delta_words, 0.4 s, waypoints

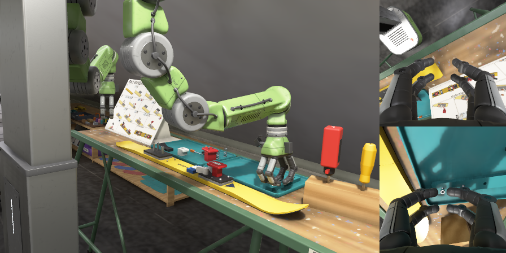R 280 367 953, 7 99 -12, 83 1 56, 14, tips 18 -15 130, 18 15 130, -18 14 130, -18 -15 130. L -353 260 1445, 0 100 0, -20 0 98, 35, tips 18 26 146, 18 -25 146, -18 -26 146, -18 25 146. Base. Camera 1249, 1 20 98, 100 -4 0

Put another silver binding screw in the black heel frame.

R right 0 close 10t500505500i500495500m500495500r500505500 L down 1 open 1t500500500i500500500m500500500r500500500 B500500500
